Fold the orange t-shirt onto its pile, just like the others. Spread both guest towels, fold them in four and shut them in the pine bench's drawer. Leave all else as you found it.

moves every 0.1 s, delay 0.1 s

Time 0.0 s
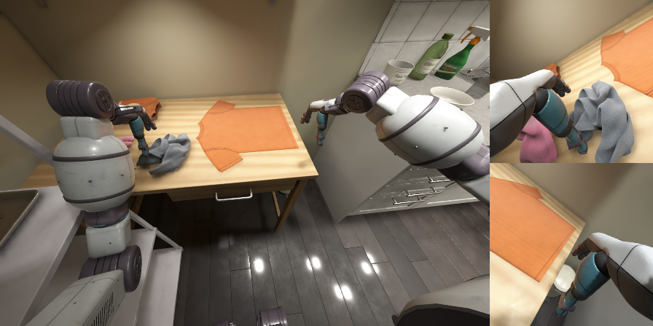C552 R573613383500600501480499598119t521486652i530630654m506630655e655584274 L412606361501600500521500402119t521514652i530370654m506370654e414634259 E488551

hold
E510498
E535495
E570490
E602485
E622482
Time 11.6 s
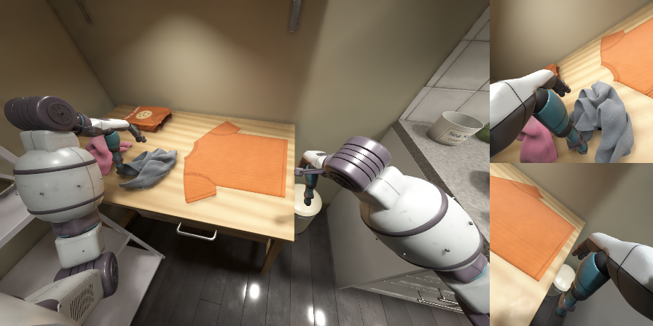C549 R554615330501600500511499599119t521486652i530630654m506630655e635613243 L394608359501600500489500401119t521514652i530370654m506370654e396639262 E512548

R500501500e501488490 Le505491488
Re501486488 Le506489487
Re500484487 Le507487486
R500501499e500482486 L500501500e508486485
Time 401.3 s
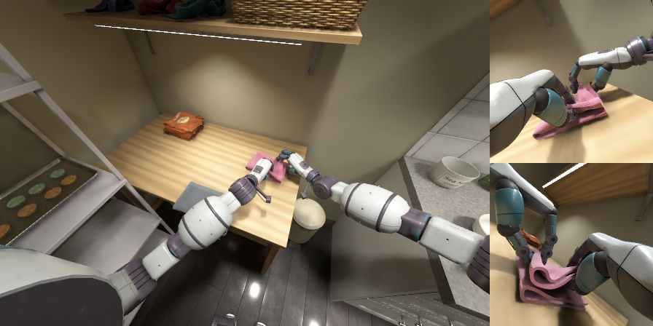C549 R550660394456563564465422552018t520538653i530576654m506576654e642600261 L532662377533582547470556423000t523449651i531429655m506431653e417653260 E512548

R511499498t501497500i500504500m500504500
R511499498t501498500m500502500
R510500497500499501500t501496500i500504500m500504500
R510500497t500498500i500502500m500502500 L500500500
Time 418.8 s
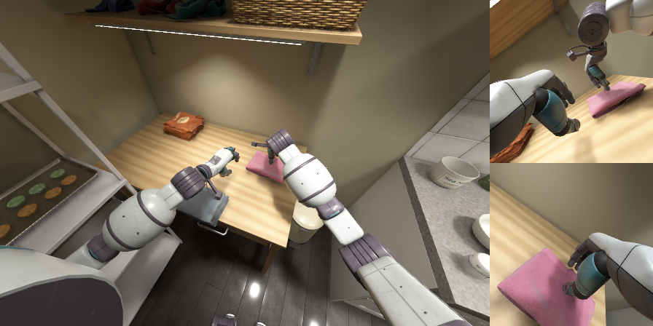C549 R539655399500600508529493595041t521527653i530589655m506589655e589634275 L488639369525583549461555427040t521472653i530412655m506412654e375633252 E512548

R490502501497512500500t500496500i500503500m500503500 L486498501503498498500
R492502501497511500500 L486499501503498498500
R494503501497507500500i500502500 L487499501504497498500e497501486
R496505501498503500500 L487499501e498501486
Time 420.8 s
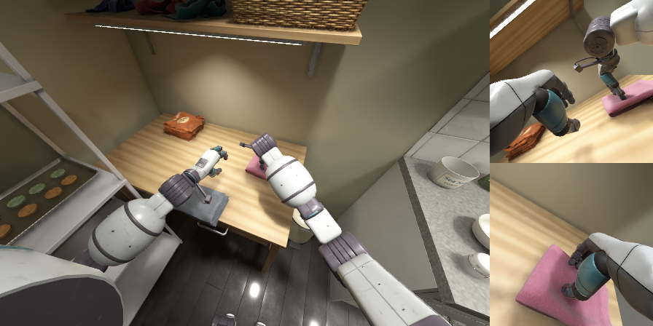C549 R531664396500600500549500587050t522523653i529593654m506593654e577638276 L475638370525577559469564430040t521472653i530412655m506412654e373634240 E512548

R497500480499497500500e509506488
R496500478499497501500t500499500e507508486
R496501477500497500500i501499501m500500501e508508485
R495501477500497500500
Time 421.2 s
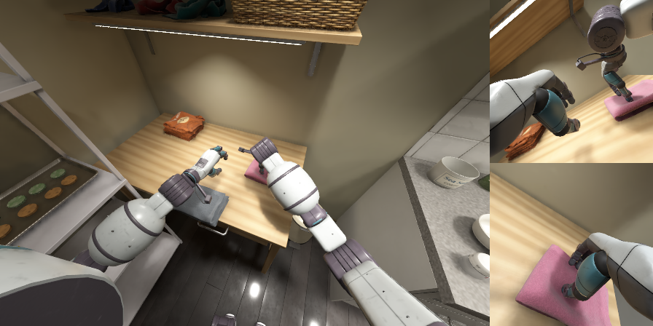C549 R529664387500600500546500589050t522523653i529594654m506593654e580640271 L475638370525577559469564430040t521472653i530412655m506412654e372634240 E512548

R495500478499497500500
R495501478499497500500
R496501479499497500500
R496501480499497500500
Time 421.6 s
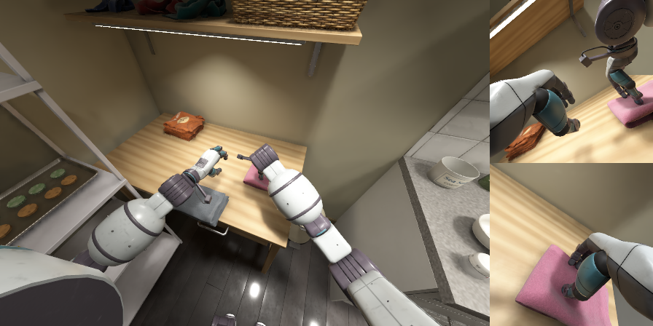C549 R527664378500600501542499591050t522523653i530593655m506594655e583643265 L475638370526577559469564430040t521472653i530412655m506412654e372634240 E512548

R497501482499497501500
R497501484
R498500487500498500500
R497501489t499499501e506501495
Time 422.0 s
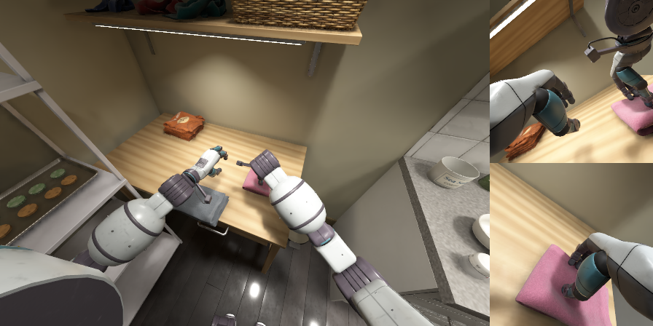C549 R526664371499600500539500592050t522523653i530593655m506594655e585645260 L475638370526577559469564430040t521472653i530412655m506412654e372634240 E512548

R498501493i499499499e505500497
R499501496t499499500
hold
R500501499
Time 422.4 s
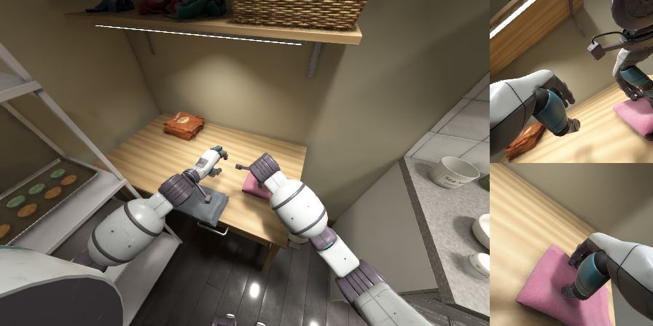C549 R525664368500600501538499593050t521522654i530593654m506594655e587645258 L475638370525577559469564430040t521472653i530412655m506412654e372634240 E512548

Rt500499500m500499499
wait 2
Rt501500500
Ri501500501
Rm500500501 B499500500
B498500500
B497501500
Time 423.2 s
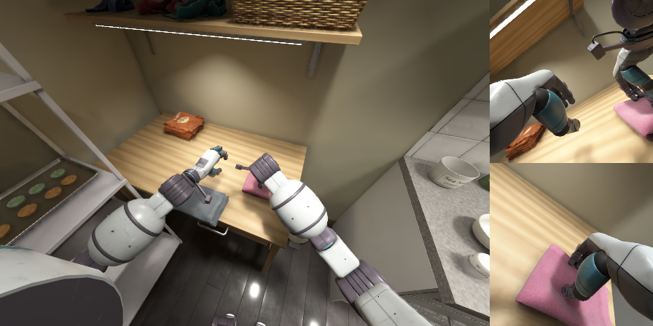C549 R525664368500600500538500593050t521523653i530593655m506593654e587645258 L475638370525577559469564430040t521472653i530412655m506412654e372634240 E512548

B497501500
B496501500
B496501500
B495501500
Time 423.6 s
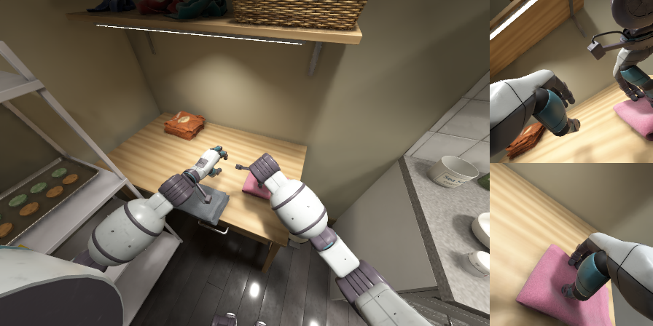C549 R525664368500600500538500593050t521523653i530593655m506594655e587645258 L475638370525577559469564430040t521472653i530412655m506412654e373634240 E512548

Ri500500499 B494501500
B493502500
B493502500
Ri499500500 B493502500
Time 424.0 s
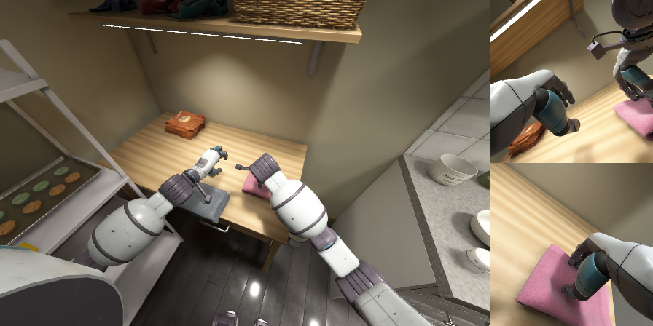C549 R525664368500600500538500593050t521523653i530593654m506594655e587645259 L475638370525577559469564430040t521472653i530412655m506412654e372634240 E512548

Rm500499499 B492502500
B492502500
B491502500
B491502500
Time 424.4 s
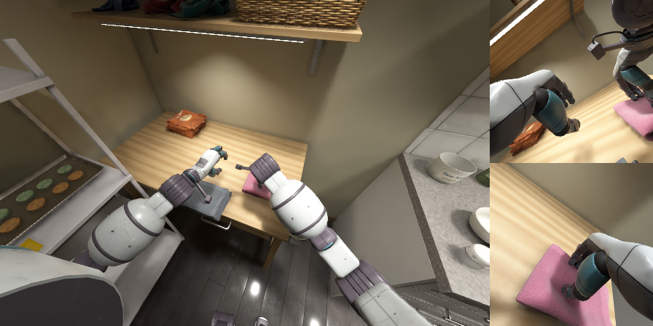C549 R525664368500600500538500593050t521523653i529594654m506593654e587645259 L475638370525577559469564430040t521472653i530412655m506412654e373634240 E512548

B490503500
B490503500
Rm500500501 B489503500
Ri501499501 B489502500
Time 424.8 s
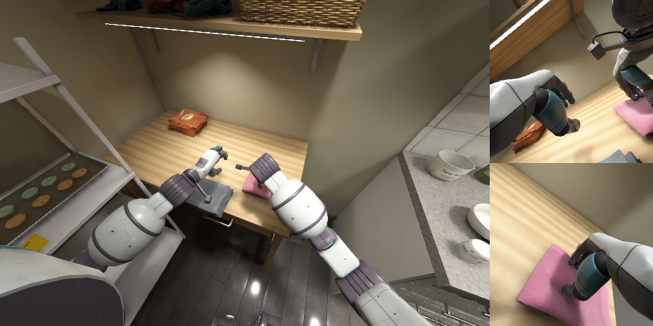C549 R525664368500600500538500593050t521523653i529594654m506593654e587645259 L475638370525577559469564430040t521472653i530412655m506412654e373634240 E512548

B489502500
B489502500
B489503500
B489503500
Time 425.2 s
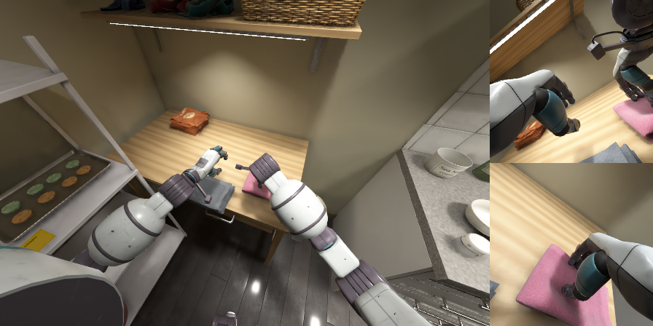C549 R525664368500600500538500593050t521523653i530593655m506593655e587645259 L475638370525577559469564430040t521472653i530412655m506412654e373634240 E512548

B489503500
Ri500499499 B488503500
Rt499500500 B488503500
Rm500499499 B488503500
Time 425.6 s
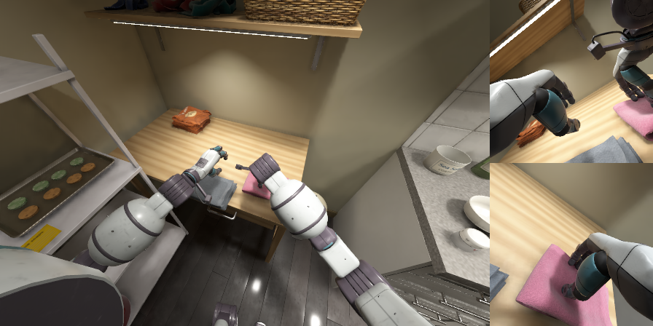C549 R525664368500600500538500593050t521523653i530593655m506593655e587645259 L475638370525577559469564430040t521472653i530412655m506412654e373634240 E512548

Ri499500500 B489503500
B489503500
Rt501500500 B489502500
B489502500
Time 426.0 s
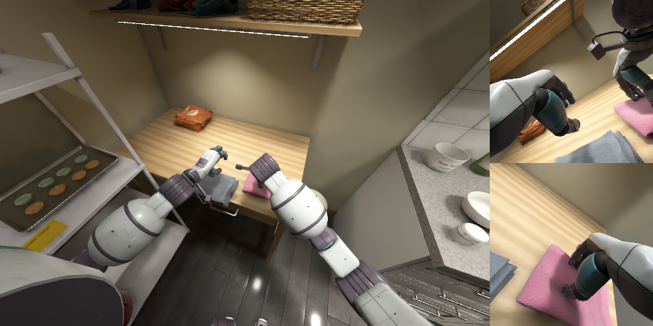C549 R525664368500600500538500593050t521523653i529593655m506593654e587645259 L475638370525577559469564430040t521472653i530412655m506412654e373634240 E512548

B490502500
B490503500
Rm500500501 B490503500
Ri501500500 B490503500
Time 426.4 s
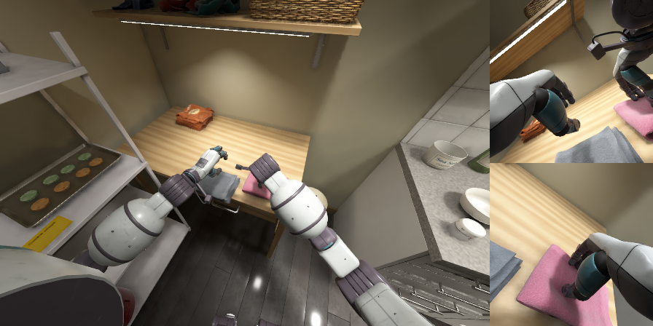C549 R525664368500600500538500593049t521523653i529593655m506593654e587645259 L475638370525577559469564430040t521472653i530412655m506412654e373634240 E512548

B491502500
B492502500
Rt500499500 B492502500
B492502500
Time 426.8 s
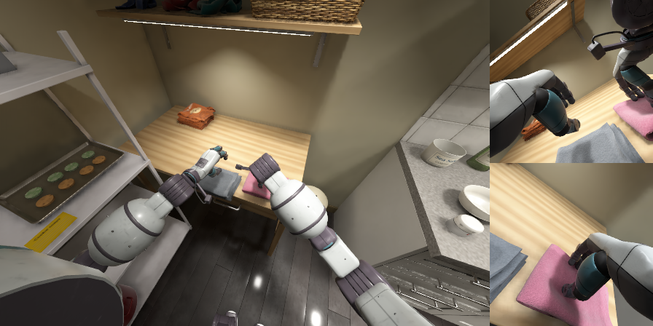C549 R525664368500600500538500593050t521523653i530593655m506593655e587645259 L475638370525577559469564430040t521472653i530412655m506412654e373634240 E512548

B493501500
B494501500
Rt501499500m501500499 B494501500
B494502500
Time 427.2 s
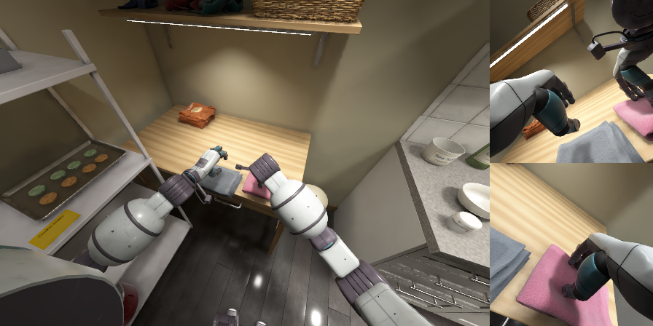C549 R525664368500600500538500593050t521523653i530594655m506593655e587645259 L475638370525577559469564430040t521472653i530412655m506412654e373634240 E512548

Ri499499500 B495502500
B496501500
Rt500499500m499500500 B497501500
Ri500499500 B497500500
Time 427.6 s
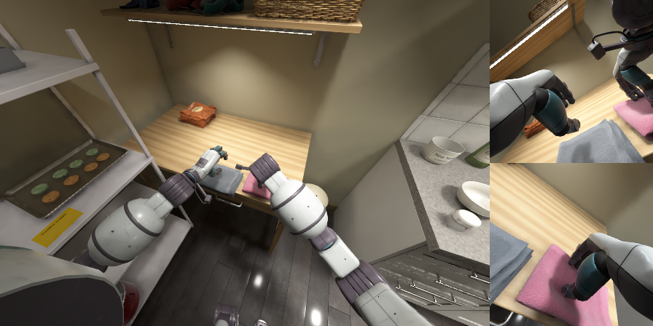C549 R525664368500600500538500593050t522523653i529593655m507594654e587645259 L475638370526577559469564430040t521472653i530412655m506412654e373634240 E512548

hold
hold
Rm500499501 B499501500
B493502500
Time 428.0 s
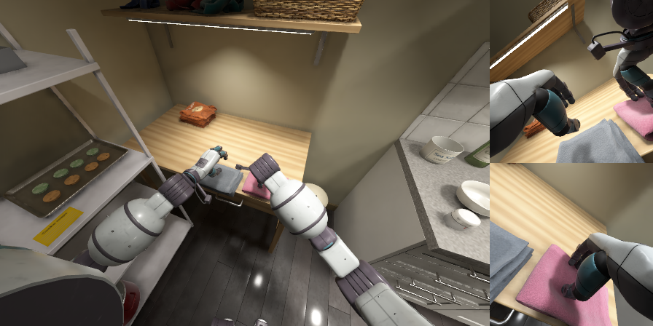C549 R525664368500600500538500593050t522522653i530593655m506594654e587645259 L475638370525577559469564430040t521472653i530412655m506412654e372634240 E512548

B481505500
R499499498500499500500 B472507500
B472507500
B483504500
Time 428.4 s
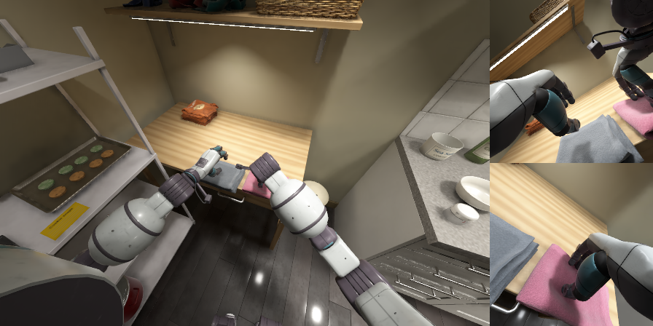C549 R525664368500600500537500593050t522523653i530593655m506593655e587645260 L475638370525577558469564429040t521472653i530412655m506412654e373634241 E512548

Ri501500500
Rt499500500
Rt500501500i500501500m500501500
R500501500
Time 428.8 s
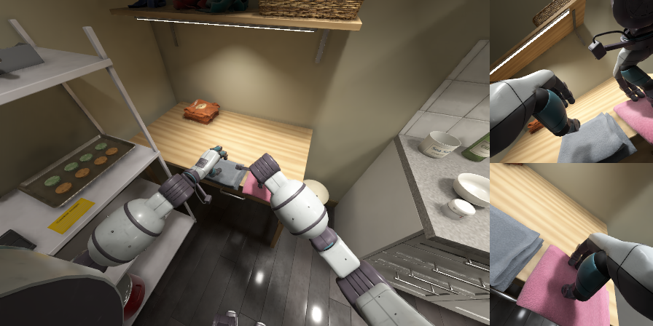C549 R525664367500600500537500593050t521522653i530592655m506592655e586645257 L475638370525577559469564430040t521472653i530412655m506412654e372634239 E512548

Rm500502500
hold
hold
hold
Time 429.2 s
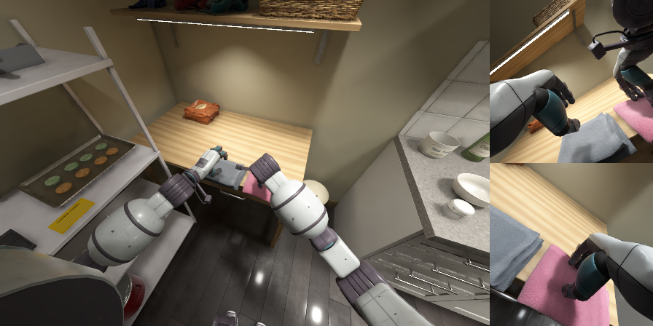C548 R525663368500600501537499593050t522523653i530594655m506594655e587645259 L475638370526577559469564430040t521472653i530412655m506412654e373634241 E512548

hold
hold
R499493499501500500500 L497502490503501499500
R500487500 L494506482505502497500
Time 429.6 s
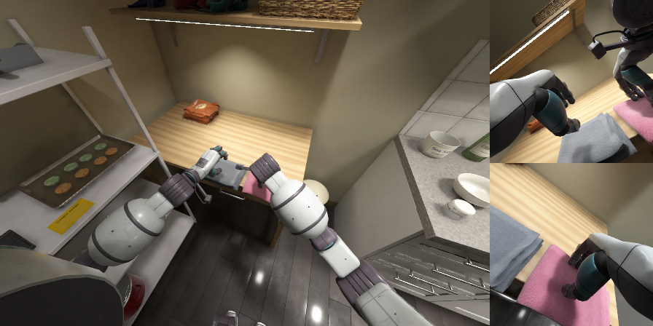C549 R525664368500600500537500593050t522523653i530594655m506594654e587645258 L475638370526577559469564430040t521472653i530412655m506412654e373634240 E512548

R500483499501500499500 L493509477506502497500
R499483498501500499500 L493508477507502497500
R499487498502500499500 L495510478507502497500
R500492499502500499500 L495511479506502496500
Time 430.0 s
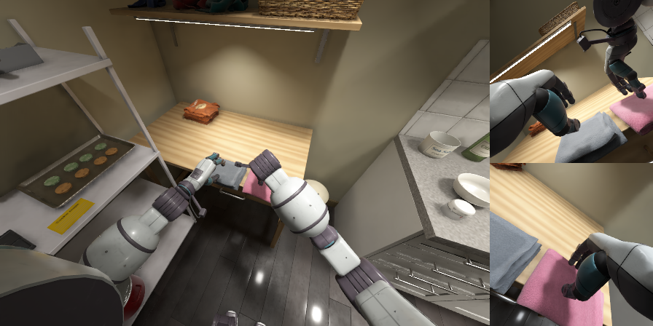C549 R525657367501600502537498593050t522523653i530594655m506594655e587644260 L473640361530570565470571437040t521472653i530412655m506412654e373635226 E512548

R500497498504499498500 L495512481506502496500
R499499497507498498500 L495512482506502497500
R499501494509497498500 L496514484506502497500
R499500493509497498500 L497513485506502497500
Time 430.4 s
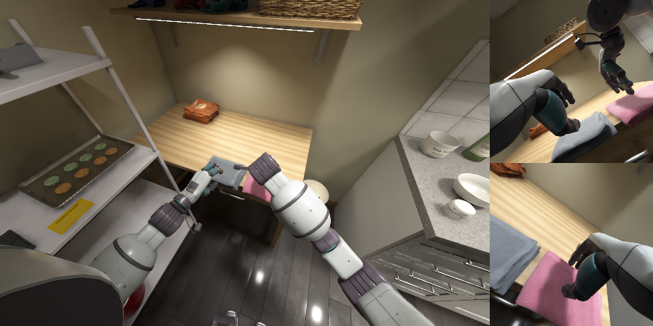C549 R525656366503599510535490593050t522523653i530594655m506594655e588645258 L471645354535563569472578444040t521472653i530412655m506412654e379637209 E512548

R499501493509498498500e513502486 L498514487507502496500
R498501492509498498500 L498514489507502496500
R499502491509497497500 L498515492506502497500
R498501490510497497500 L499515494506502497500
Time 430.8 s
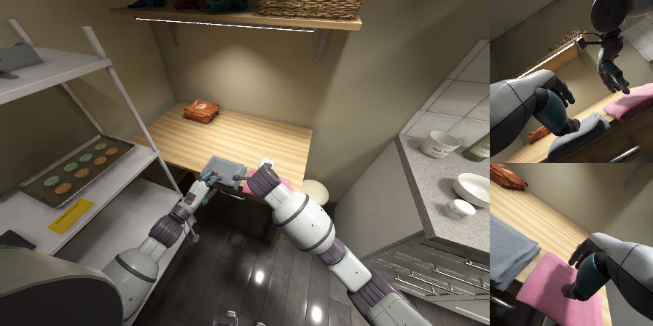C549 R524656364505597522531477592050t522523653i530594655m506594655e593646252 L470650349540554574474584453040t521472653i530412655m506412654e387640197 E512548

R498501489510497498500 L499516495505502497500
R497502487509497498500 L500517495505502497500
R498500487509497498500 L500517497505502497500
R498502486509498498500 L501519497504502497500
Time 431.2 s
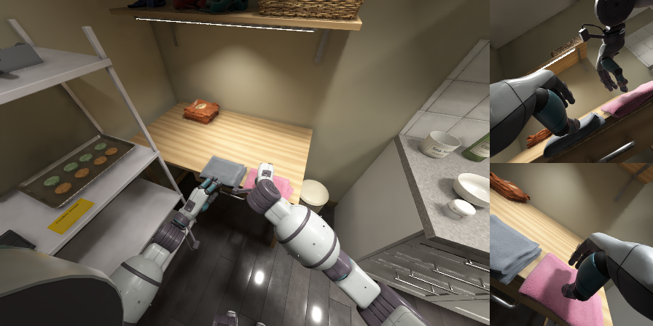C549 R524655360508593536526464589050t522523653i530594655m506594655e597647245 L470656347545546577477589460040t521472653i530412655m506412654e394643193 E512548

R497501485509498498500 L501519498504502497500
R497501484509497497500e511500482 L501520497504502497500
R497501483509497497500e513499482 L501521497505502497500
R497501482509497498500 L502522497505502497500e520509501
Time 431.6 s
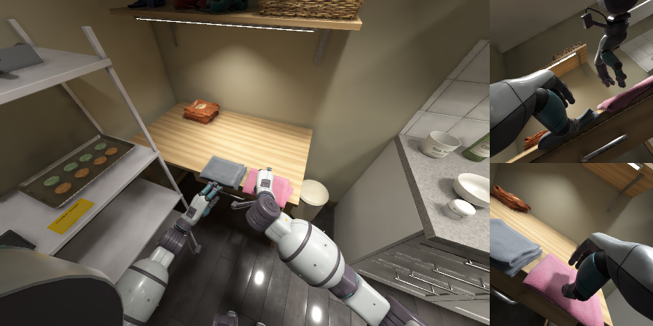C549 R523656355509588546522453586050t522523653i530594655m506594655e601648237 L471662346548540578479591466040t521472653i530412655m506412654e401646192 E512548

R497503481509497498500 L502523498504502497500
R497501481509497498500 L503524498504502497500
R497502480509497498500 L502525498504502497500
R497501480510498498500 L503526498504502497500
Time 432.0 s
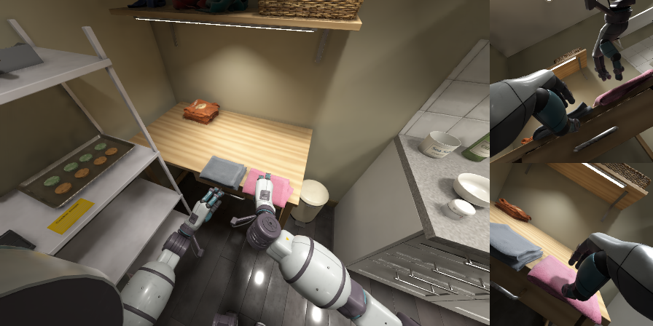C549 R521656348510582557517442580050t522523653i530594655m506594655e605648229 L471671345552533579482594472040t521472653i530412655m506412654e408649193 E512548

R497503479509498497500e509498480 L502526499504502497500
R497502478509497497500e510497481 L503527499504501497500
R497501478509497498500e510497481 L503527499504501497500
R497503478509497498500e508498480 L504527499504502498500
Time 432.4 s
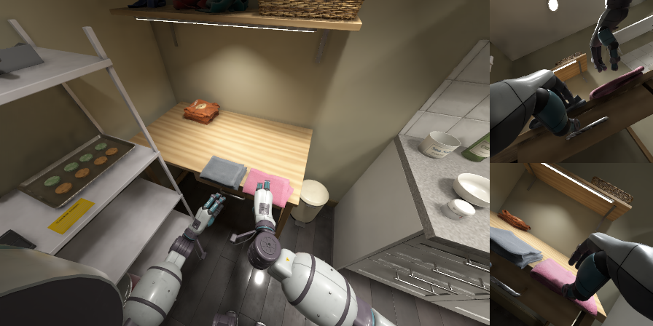C549 R520656339510572569511430571050t522523653i530594655m506594655e609647220 L473683344555524580487597480040t521472653i530412655m506412654e414652197 E512548

R497501486e504499488 L502516500
Re501499496 L501507500
R500500500 L500501500500500500500
R500501500500500500500
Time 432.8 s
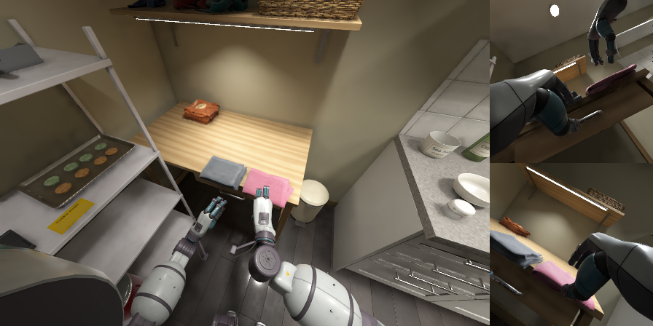C549 R519656334510567574508426566050t522523653i530594655m506594655e611647215 L474689344557521580488598483040t521472653i530412655m506412654e417655201 E512548

hold
hold
L504501506500499500500e499502507
L509503512500498499500e499503513
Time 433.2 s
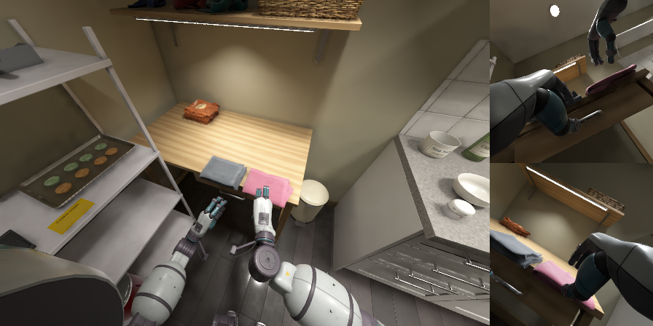C549 R519656334510567574508426566050t522523653i530594655m506594655e611647215 L474689344557521580488598483040t521472653i530412655m506412654e417655201 E512548

L512504516501498499500e505505516
L511505515501498499500t500499500m500501500e510505514
L511504514501497500500e508505513
L510503512501497500500e502503514
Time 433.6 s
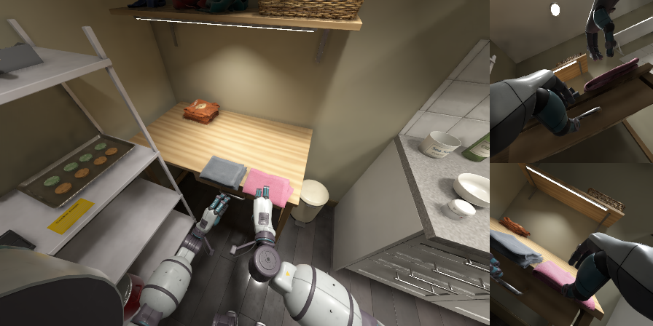C549 R519656334510567574508426566050t522523653i530594655m506594655e611647215 L478690350555519582490598484039t521472653i530412655m506412654e419656206 E512548

L509503512501497500500e500503514
L508503512501498499500i500501500e503503514
L508504512t500499500m500501500e505503512
L508502512i500502500
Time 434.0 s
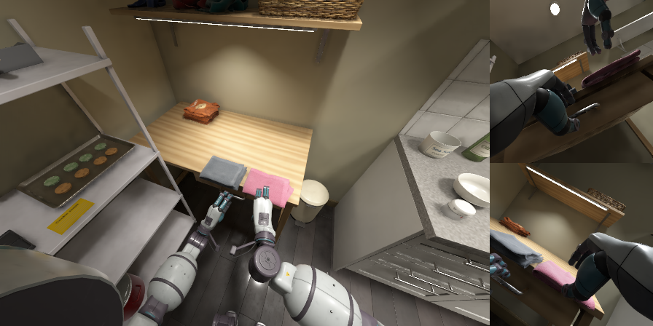C549 R519656334510567574508426566050t522523653i530594655m506594655e611647215 L481691354552517584491598485038t521471653i530412655m506413654e420657212 E512548

L507502511t500496500i500502500
L506502510t500499500m500501500
L505502510t500498500i500502500m500501500
L505502509t500501500i500501500m500501500
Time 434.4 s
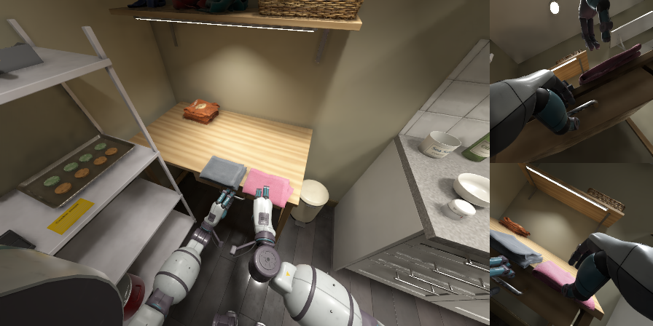C549 R519656334510567574508426566050t522523653i530594655m506594655e611647215 L485692359552517584491599486034t522469653i530415655m506414654e422659217 E512548

hold
Li500499500
hold
L500500500t500497500i500503500m500503500
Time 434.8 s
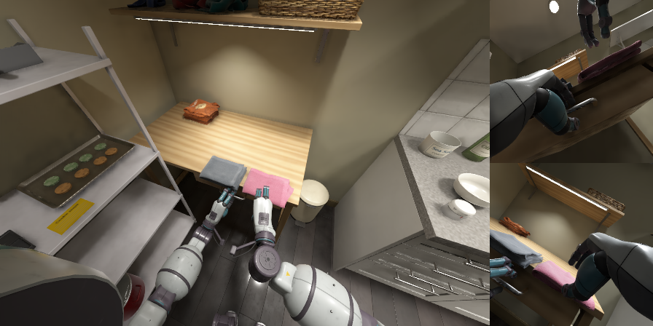C549 R519656334510567574509426566050t522523653i530594655m506594655e611647215 L486692361552517584491599485034t521470653i530415655m506414654e423659219 E512548

Lm500501500
Lt501490498i500507498m500503499
Lt500498500i500501500m500502500
Lt500497500i500503500m500504500
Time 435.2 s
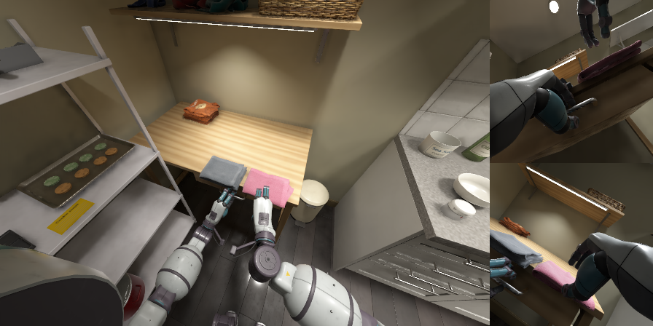C549 R519656334510567574508426566050t522523653i530594655m506594655e611647215 L486692361552517584491599485024t522464652i530420654m506417654e423659219 E512548

Li500501501m500504501
Lt500497500i500502500m500501500
Lt500490498i500506498m500503499
Lt499499500i500503500m500503500
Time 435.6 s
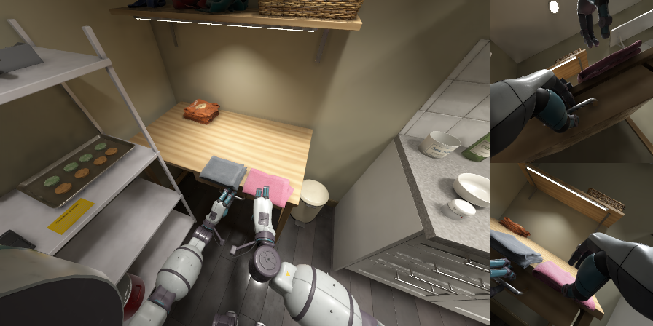C549 R519656334510567574508426566050t522523653i530594655m506594655e611647215 L486692361552517584491599485021t522462653i530421654m506420654e423659219 E512548

Li500500501m500501500
Lt500497500i500502500m500501500
Lt501485496i500509497m500504498
Lt500501500i500501500m500501500
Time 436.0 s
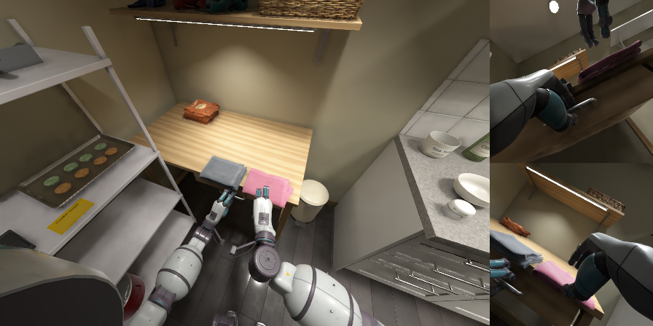C549 R519656334510567574508426566050t522523653i530594655m506594655e611647215 L486692361552517584491599485014t522458652i530425654m506423654e423659219 E512548

Lt500502501i500498501
Lt500498499i500500501
Lt501488497i500507498m500503499
Lt502479493i500514495m500507498
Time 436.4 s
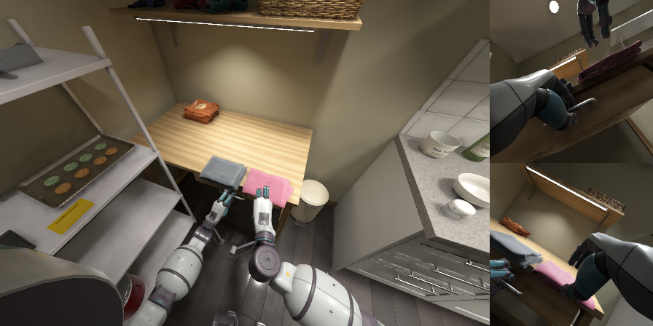C549 R519656334510567574508426566050t522523653i530594655m506594655e611647215 L486692361552517584491599485012t522458653i530426654m506424654e423659219 E512548

Lt503478492i500513495m500507497
Lm500505498
Lt502480492i499513495m500503499
Lt502479492i499514495
Lt502478491m500503499
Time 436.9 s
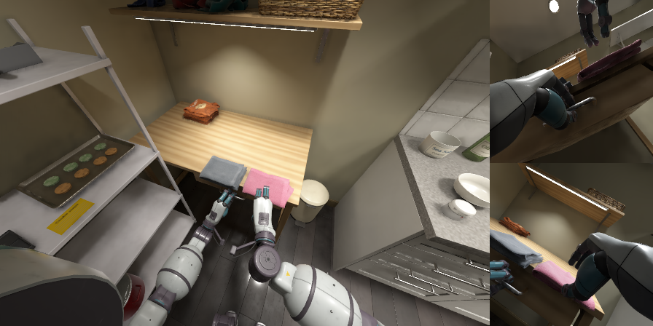C549 R519656334510567574508426566050t522523653i530594655m506594655e611647215 L486693362552517584491599485001t522453651i530430653m506431652e424659219 E512548

Li499515494
Lt503477491
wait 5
L499497497
L498497495
L497498492
L495498488
L494498484
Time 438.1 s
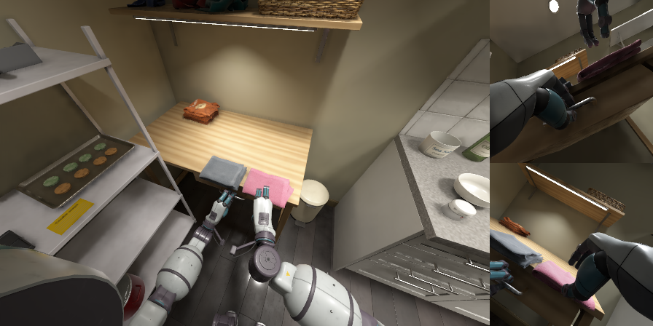C549 R519656334510567574509426566050t522523653i530594655m506594655e611647214 L485693361552517584491598485001t522452651i529430653m506432652e423659219 E512548

L492497481
L491497478
L490498476
L490498474
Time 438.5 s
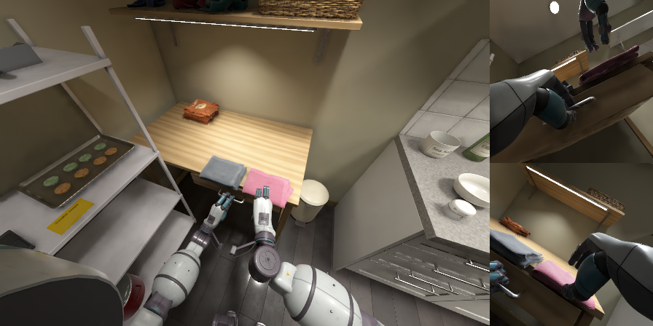C549 R519656334510567574508426566050t522523653i530594655m506594655e611647214 L483693356552518584491598485001t522452651i529430653m506432652e422658214 E512548

L489498472
L488498470
L487498468
L487498467t502478492m501503499
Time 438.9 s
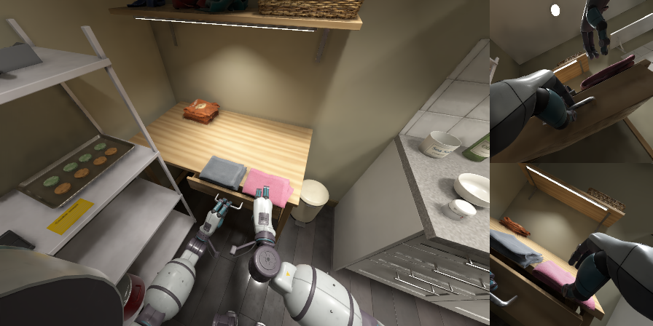C549 R519656334510567574509426566050t522523653i530594655m506594655e611647214 L480693348552518584491598485001t522452651i529430654m506432652e419656206 E512548

L487498467
L487498467
L487498467
L487498468
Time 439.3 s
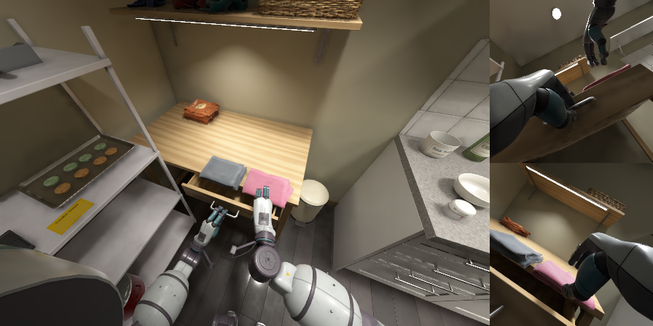C549 R519656334510567574508426566050t522523653i530594655m506594655e611647214 L475693335552518584491598485001t522452652i529430654m506431652e415653196 E512548

L487498468
L488498469
L488498470
L489499473
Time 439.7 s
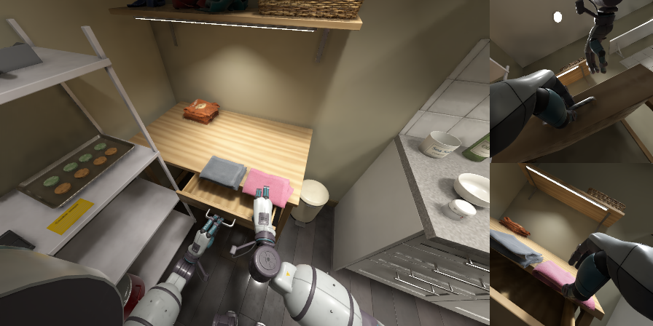C549 R519656334510567574509426566050t522523653i530594655m506594655e611647214 L472693326552518584491598485001t522452652i529430654m506431652e412649188 E512548

L490499474
L491499477
L491499479
L493498482
